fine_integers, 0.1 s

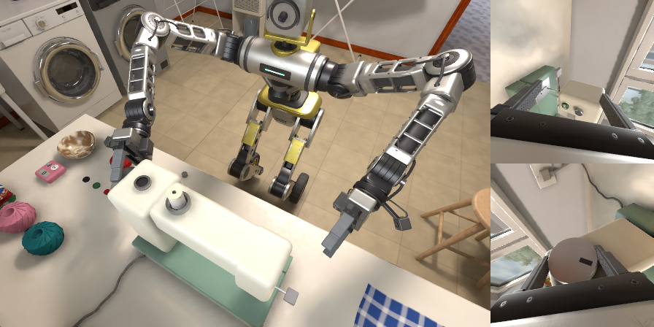R 697 -105 215, 83 52 -23, -27 1 -96, 84. L 602 358 201, 91 -22 -34, 31 -17 94, 110. Camera 848 291 711, -54 -29 -79, -49 87 1
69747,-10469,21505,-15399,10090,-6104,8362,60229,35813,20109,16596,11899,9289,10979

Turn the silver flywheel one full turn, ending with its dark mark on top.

69835,-10427,21361,-13829,7410,-8459,6628,60270,35796,20073,16611,11897,9288,11000
